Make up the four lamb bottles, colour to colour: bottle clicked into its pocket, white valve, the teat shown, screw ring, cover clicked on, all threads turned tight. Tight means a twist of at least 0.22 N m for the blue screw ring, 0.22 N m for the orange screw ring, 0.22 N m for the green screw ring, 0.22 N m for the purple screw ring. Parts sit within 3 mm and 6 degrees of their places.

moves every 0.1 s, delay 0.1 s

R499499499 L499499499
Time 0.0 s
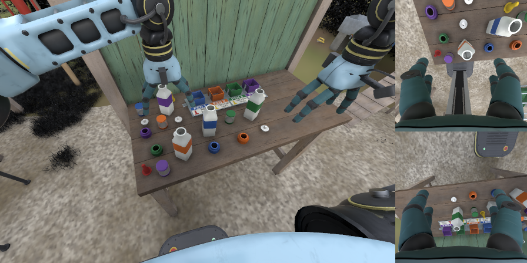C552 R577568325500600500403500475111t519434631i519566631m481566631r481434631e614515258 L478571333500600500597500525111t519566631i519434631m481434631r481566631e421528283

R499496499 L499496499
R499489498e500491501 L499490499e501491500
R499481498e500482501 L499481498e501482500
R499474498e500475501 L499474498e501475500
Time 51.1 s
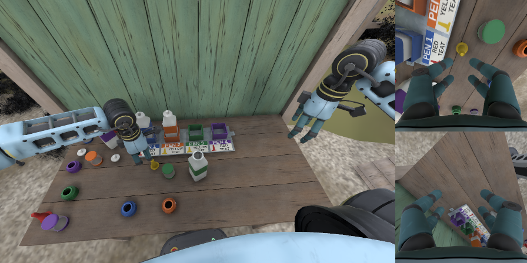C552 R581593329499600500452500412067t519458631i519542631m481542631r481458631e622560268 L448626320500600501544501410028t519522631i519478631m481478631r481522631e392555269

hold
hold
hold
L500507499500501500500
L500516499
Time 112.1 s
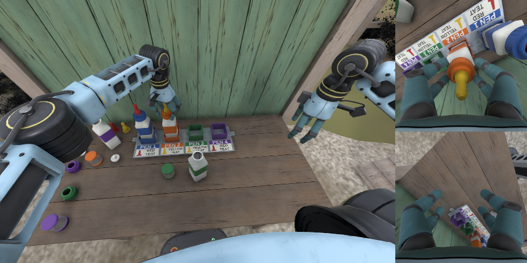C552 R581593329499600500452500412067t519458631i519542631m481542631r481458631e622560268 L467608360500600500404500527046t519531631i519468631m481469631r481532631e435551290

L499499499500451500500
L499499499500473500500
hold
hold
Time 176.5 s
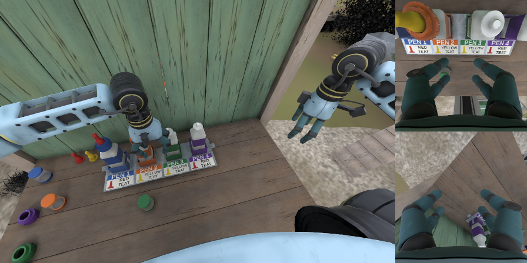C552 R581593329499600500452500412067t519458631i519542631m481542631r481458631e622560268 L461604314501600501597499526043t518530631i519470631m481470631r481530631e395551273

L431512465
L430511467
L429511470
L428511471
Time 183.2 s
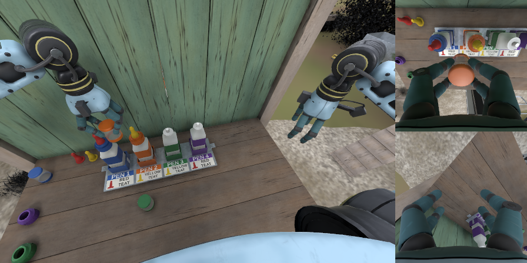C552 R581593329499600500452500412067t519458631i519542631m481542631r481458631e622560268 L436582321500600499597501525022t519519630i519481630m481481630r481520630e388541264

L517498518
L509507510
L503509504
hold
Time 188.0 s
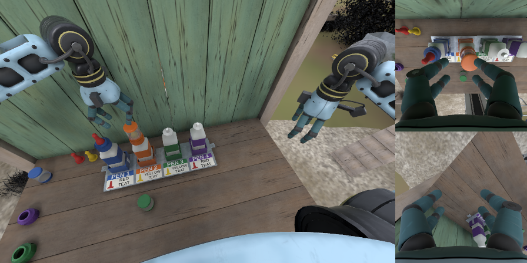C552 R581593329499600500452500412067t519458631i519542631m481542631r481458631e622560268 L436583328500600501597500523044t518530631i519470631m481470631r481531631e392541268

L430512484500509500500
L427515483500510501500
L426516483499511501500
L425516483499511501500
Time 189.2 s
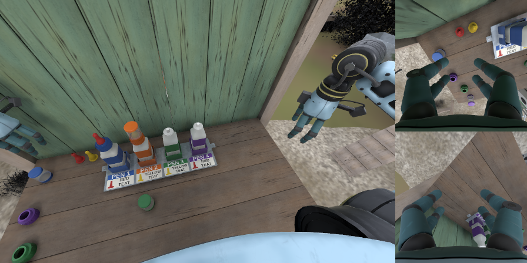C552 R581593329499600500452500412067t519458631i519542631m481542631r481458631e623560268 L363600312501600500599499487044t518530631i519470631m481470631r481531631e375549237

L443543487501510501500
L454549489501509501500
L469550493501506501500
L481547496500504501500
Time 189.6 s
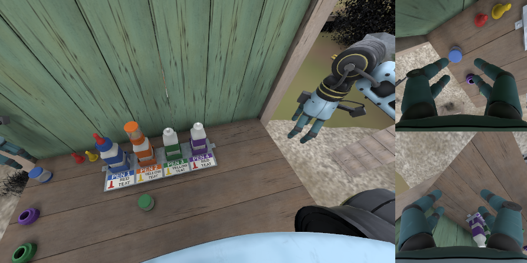C552 R581593329499600500452500412067t519458631i519542631m481542631r481458631e623560268 L345615308501600500597499476044t518530631i519470631m481470631r481530631e375552237

L491538498
L497529500
L500517500501501501500
hold
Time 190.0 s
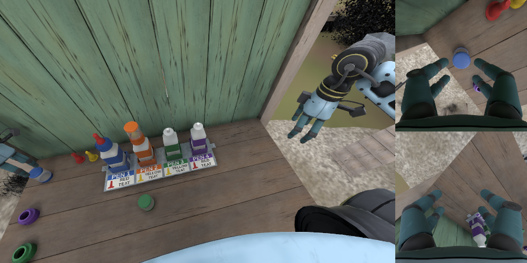C552 R581593329499600500452500412067t519458631i519542631m481542631r481458631e623560268 L341628307500600500596499473044t518530631i519470631m481470631r481531631e377557241

hold
hold
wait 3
L502499500
hold
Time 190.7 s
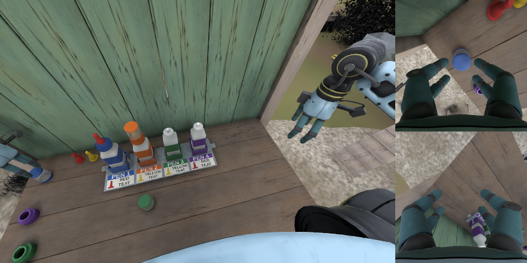C552 R581593329499600500452500412067t519458631i519542631m481542631r481458631e623560268 L341629307500600500596500473044t518530631i519470631m481470631r481531631e377558241

L502499499
hold
hold
hold
L501507499
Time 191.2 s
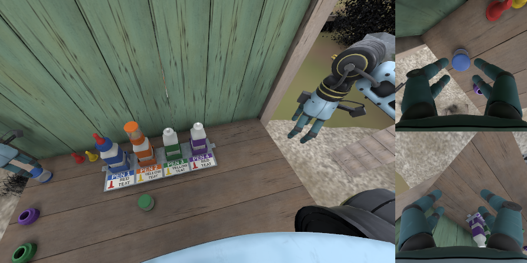C552 R581593329499600500452500412067t519458631i519542631m481542631r481458631e623560268 L342628307500600500596500473044t518530631i519470631m481470631r481531631e376558240

L501516499500499500500
L501524499
L500528499
L500526499
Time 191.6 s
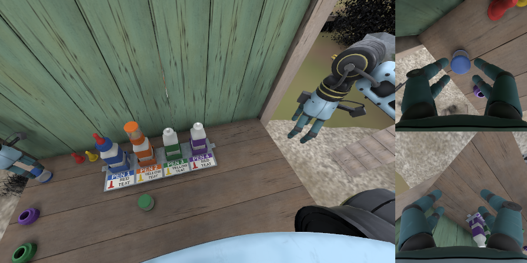C552 R581593329499600500452500412067t519458631i519542631m481542631r481458631e623560268 L342633307500600500596500474044t518530631i519470631m481470631r481531631e377559242

L500521499
hold
L501505499
hold
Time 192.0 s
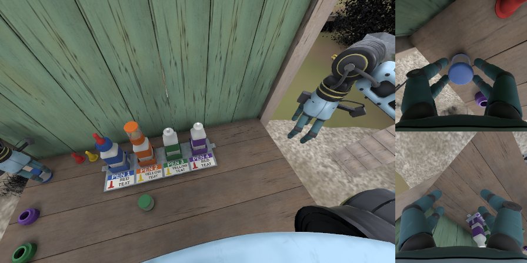C552 R581593329499600500452500412067t519458631i519542631m481542631r481458631e623560268 L342640307500600500597500474044t518530631i519470631m481470631r481531631e378562244

hold
hold
Lt500494500i500506500m500506500r500493500
Lt500488500i500512500m500512500r500487500
Lt500488500i500512500m500512500
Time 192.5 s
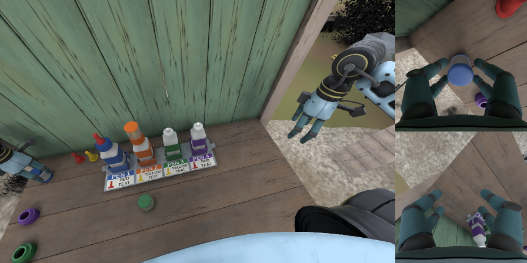C552 R581593329499600500452500412067t519458631i519542631m481542631r481458631e623560268 L342641307500600500597500474041t518529631i519471631m481471631r481529632e378562244

Lt500496499i500506499m500506499r500493498
Lt500494497i500513495m500513495r500486494
Lt500488495i500522491m500522491r500477490
L500498499t500486495i500522490m500522490r500477490
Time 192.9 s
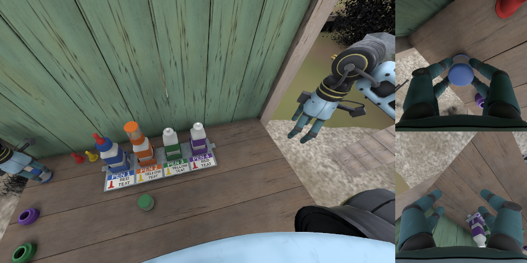C552 R581593329499600500452500412067t519458631i519542631m481542631r481458631e623560268 L342641307500600500597500474025t518521630i519479631m481479631r481521631e378562244

L501489499i500521491m500521491r500478491
L502477500t500488496
L507462500500498500500i500520492m500520492
L513451502500495500500
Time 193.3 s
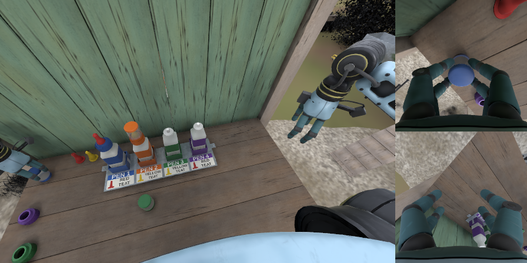C552 R581593329499600500452500412067t519458631i519542631m481542631r481458631e623560268 L342638307500600500597500474022t519519630i519481630m481481630r481520630e378561242

L523443503500492500500
L533440505499490500500
L543442507499489500500
L550447509499488500500
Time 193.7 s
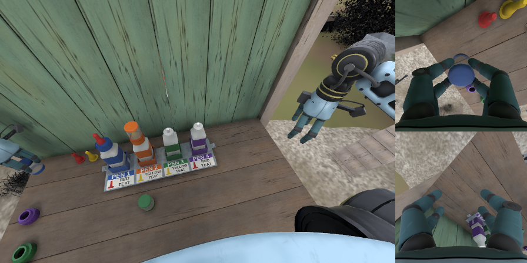C552 R581593329499600500452500412067t519458631i519542631m481542631r481458631e623560268 L348621309500600500598500481022t519519630i519481630m481481630r481520630e375555237

L555452510500487499500e499486500
Re500498501 L559456510500487499500e501486505
L562460510500487499500
L564462511500487499500
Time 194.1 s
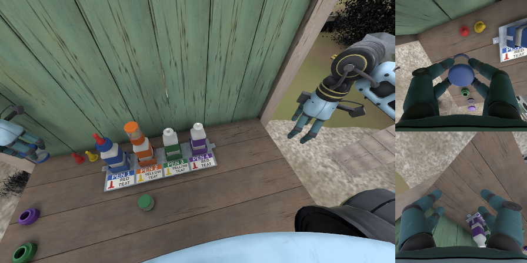C552 R581593329500600500452500412067t519458631i519542631m481542631r481458631e623560268 L368602313499600500600501497022t519519630i519481630m481481630r481520630e375550237

L565464511499487499500
L566465511499488499500
L565465511500488499500
L563466511500488499500
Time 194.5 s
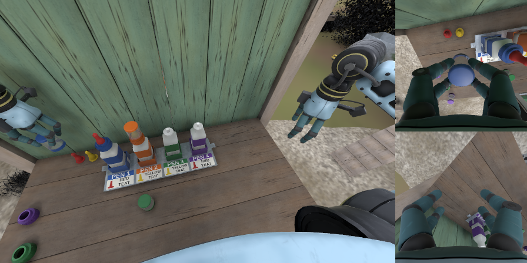C552 R581592329499600500452500412067t519458631i519542631m481542631r481458631e623559268 L387591317499600500599501510022t519519630i519481630m481481630r481520630e376547241

L558469510500490499500
L552474508500492499500
L542481506500495499500
L534489504e511492519
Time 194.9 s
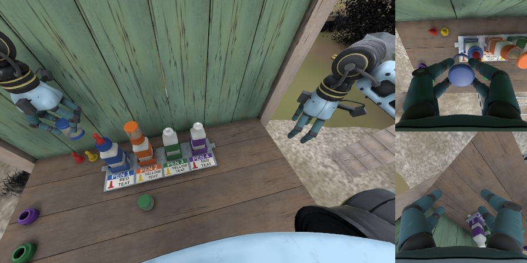C552 R581593329499600500452500412067t519458631i519542631m481542631r481458631e622560268 L406581321500600500598500522022t519519630i519481630m481481630r481520630e380543251

L522499503500498500500e507496512
L512507501e504499507
L505509500
L501505499500500499500
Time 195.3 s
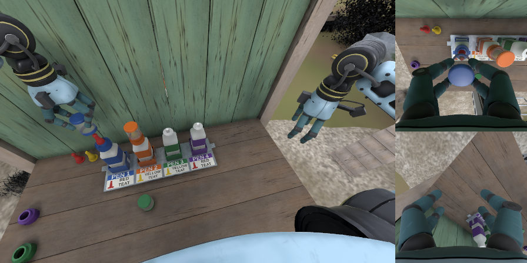C552 R581593329499600500452500412067t519458631i519542631m481542631r481458631e622560268 L416579322499600500597501525022t519519630i519481630m481481630r481520630e382542255

hold
hold
hold
hold
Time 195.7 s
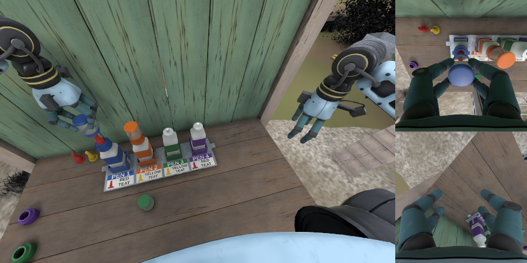C552 R581593329499600500452500412067t519458631i519542631m481542631r481458631e622560268 L416581322500600500597500525022t519519630i519481630m481481630r481520630e383542255

L499500499
hold
L499500498
L499500498
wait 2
L499504499
L499510499
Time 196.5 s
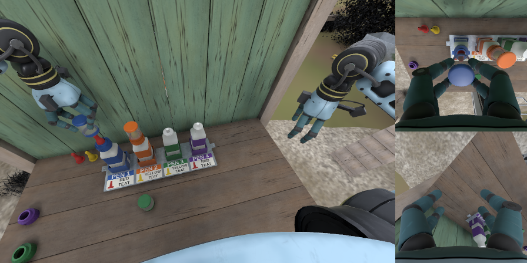C552 R581593329499600500452500412067t519458631i519542631m481542631r481458631e622560268 L416581322500600500597500525022t519519630i519481630m481481630r481520630e382542255

L499518499
L500524499
L500528499
L500528499
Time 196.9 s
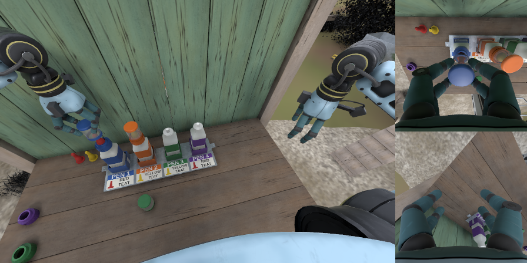C552 R581593329499600500452500412067t519458631i519542631m481542631r481458631e622560268 L416587322500600500597500525022t519519630i519481630m481481630r481520630e382544255

L499525499
L499521499
L500519498
L500517498
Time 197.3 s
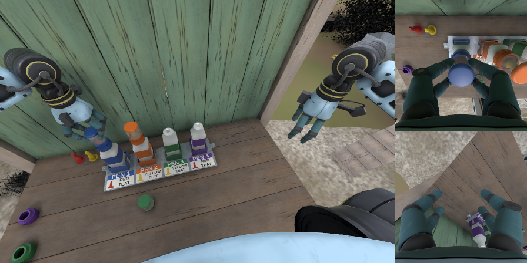C552 R581593329499600500452500412067t519458631i519542631m481542631r481458631e623560268 L416596322500600500597500525022t519519630i519481630m481481630r481520630e381547254

L500515498
L499517499i501520492m501520492r501478491
L499517499
L498515499499500500500
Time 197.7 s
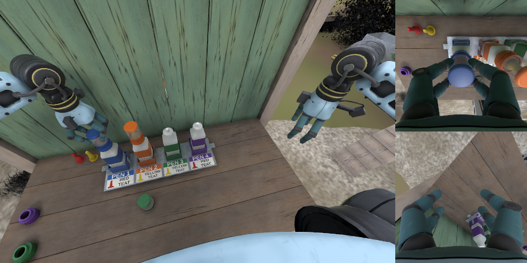C552 R581593329499600500452500412067t519458631i519542631m481542631r481458631e622560269 L415598323500600501597500525022t519519630i519480630m481481630r481519630e381549255

L498510499
L498505499
L498500499
L499497499
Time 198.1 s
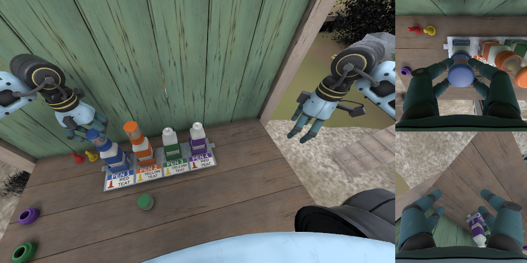C552 R581593329499600500452500412067t519458631i519542631m481542631r481458631e622559269 L415597323500600501597500525022t519519629i519480630m481481630r481519630e381549255

L499496499
hold
hold
hold
L499498498t500494498i500511496m500511496r500488496
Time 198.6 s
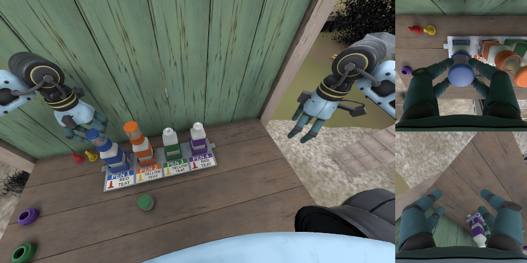C552 R581593329499600500452500412067t519458631i519542631m481542631r481458631e622560268 L416597322500600500597500525023t519519630i519480630m481481630r481520630e381548254

L499499499t500499500i500500499m500500499r500499500
Lt500502500i500498500m500498500r500502500
L499498499t500504500i500496500m500496500r500504500
L499488499t500504500i500496500m500496500r500504500
L499478498
L499469497500499500500r500501499
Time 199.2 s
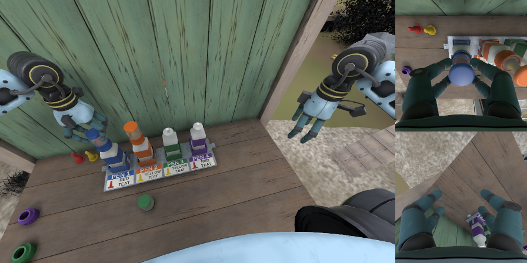C552 R581593329499600500452500412067t519458631i519542631m481542631r481458631e623560268 L416595322500600500597500525032t519524630i519476630m481476630r481525631e381547254

L497466495
L490472488500496500500t500501500i500499500m500499500r500501500
L482481482500493500500t499502501i500498501m500498501r500502501
L473493479501488499500t499502501m500498501e488496473
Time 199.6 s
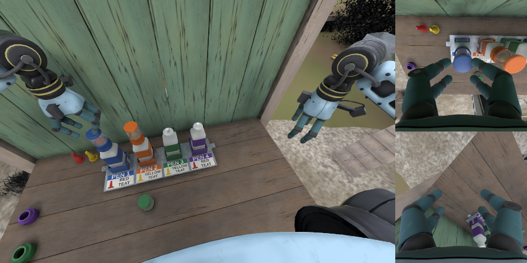C552 R581593329499600500452500412067t519458631i519542631m481542631r481458631e622560268 L414586321500600500596500527034t519525630i519475630m481475630r481526630e381545253

L465502482503484499500t499502501i500498501m500498501e487500469
L460511491504481498500t500501500r500501500
L458519503504479498500t500501500
L459530514504477499500
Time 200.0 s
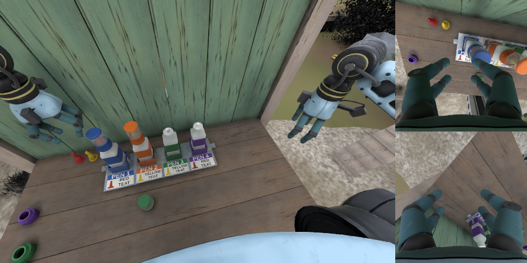C552 R581592329499600500452500412067t519458631i519542631m481542631r481458631e623560268 L404585316501600503591498542039t518527631i519472631m481473631r481528631e377545244

L461540521504474499500
L467551522505472500500
L473559520505470500500
L480563515506471501500
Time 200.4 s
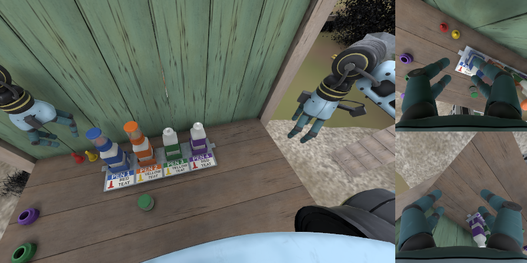C552 R581593329499600500452500412067t519458631i519542631m481542631r481458631e623559268 L391597321501600507575494566039t518528631i519472631m481472631r481528631e376549242

L487562510506473501500
L493556505504480501500
L497548503503486501500
L499537501
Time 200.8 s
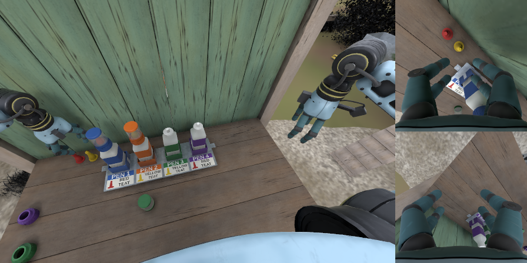C552 R581592329499600500452500412067t519458631i519542631m481542631r481458631e623560268 L385618326498599512551490586039t518528631i519472631m481472631r481528631e377555243

L500527500
L500515499
hold
hold
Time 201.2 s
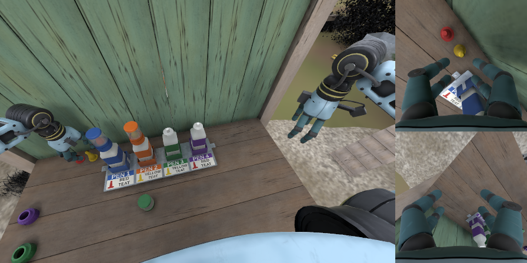C552 R581593329499600500452500412067t519458631i519542631m481542631r481458631e623560268 L385628326496599513545490589039t518528631i519472631m481472631r481528631e378558244

hold
hold
L500505500t500495500i500505500m500505500r500495500
L500510501
L500515501t500495500i500505500r500495500
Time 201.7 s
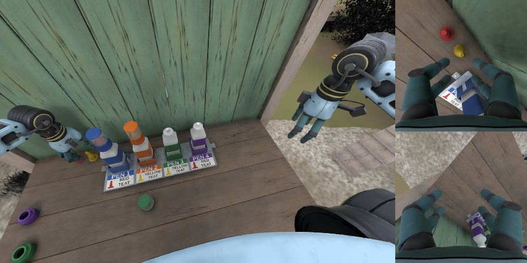C552 R581593329499600500452500412067t519458631i519542631m481542631r481458631e623560268 L385629326496599514545490589037t518527631i519473631m481473631r481527631e378558244

L500518501t500496499i500506499m500506499r500494499
L500520501t500490497i500516495m500516495r500484495e504505509
L500520502t500500501i500500501m500500501r500499500e504504508
L500518502t500503501i500496501m500496501r500504501
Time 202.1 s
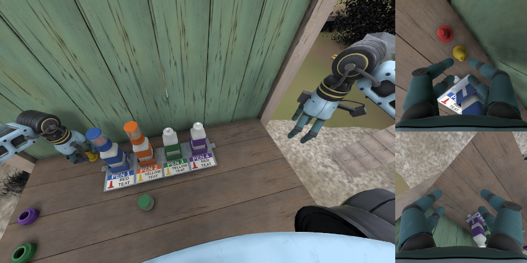C552 R581593329499600500452500412067t519458631i519542631m481542631r481458631e623560268 L385635327496599513545490589021t518519630i519482630m481482630r481518630e379560246

L500515501
L499509500
hold
L500501499
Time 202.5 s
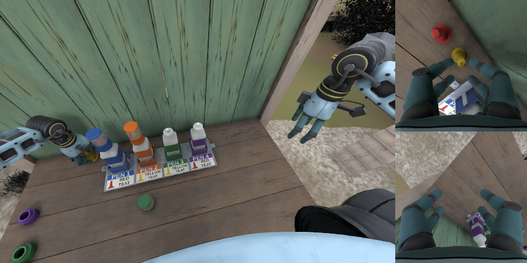C552 R581593329499600500452500412067t519458631i519542631m481542631r481458631e623560268 L385641328496599514545490589027t518522631i519479631m481479631r481521631e380562248

hold
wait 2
L500500499500499499500t500495500i500505500m500504500r500496500
hold
Lt500495500i500505500m500504500r500496500
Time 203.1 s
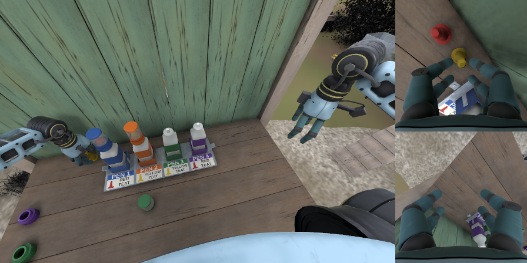C552 R581593329499600500452500412067t519458631i519542631m481542631r481458631e623560268 L385641328496599514545489589025t518521631i519479631m481479631r481521631e380562248

Lt500495500i500505500m500504500r500496500
Lt500495500i500505500m500504500r500496500
Lt500495500i500505500m500504500r500496500
Lt500501500i500500501m500504500r500496500
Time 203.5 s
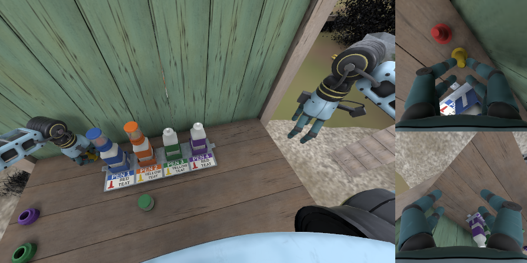C552 R581593329499600500452500412067t519458631i519542631m481542631r481458631e623560268 L385641328497599514544489589013t518514631i519485631m481484631r481516631e380562248

Lt500501500i500499500m500504501r500496501
Li500500499m500504500r500496500
Lm500505500r500495500
Lm500506500r500495500
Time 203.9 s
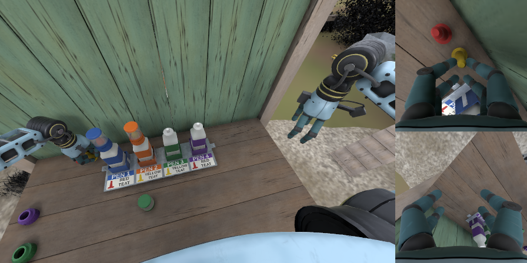C552 R581593329499600500452500412067t519458631i519542631m481542631r481458631e623560268 L385641328497599514544489589013t518515631i519485631m481490631r481510631e380562248

Lm500505500r500495500
L500499499m500504500r500495500
L500496499t500495499i500505499m500504498r500496498
L500487499500501500500t500492497i500511496m500509495r500491495
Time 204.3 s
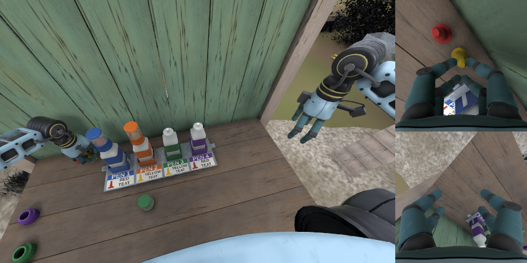C552 R581593329499600500452500412067t519458631i519542631m481542631r481458631e623560268 L385641328497599514544489589013t518515631i519485631m481493632r481507632e380562248

L501475498m500510495r500491495
L502458497500503500500
L503443495500505500500t500494498i500511496
L506432491500508500500
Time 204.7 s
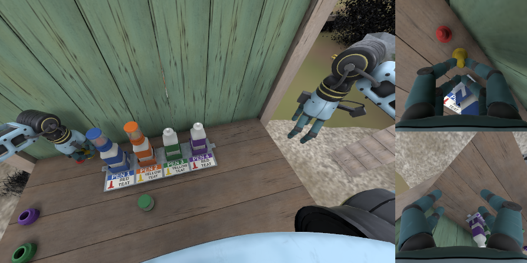C552 R581593329499600500452500412067t519458631i519542631m481542631r481458631e623560268 L385632328497599514546489588009t518512630i519487631m481494631r481506630e379559246

L510426486500511500500
L514425481499513500500
L519427477499515500500
L524430473499515500500
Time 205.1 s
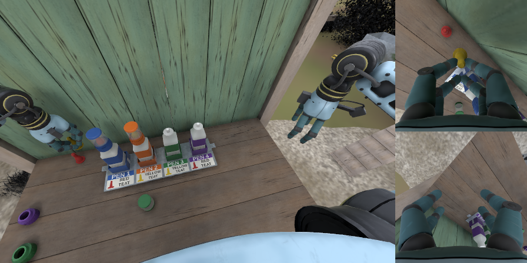C552 R581593329499600500452500412067t519458631i519542631m481542631r481458631e623560268 L389608323498599514557489581008t518512630i519487631m481494631r481506630e376553241

L528434472499515500500
L532440473499514499500e499483492
L536446478499513499500
L539453486499513500500
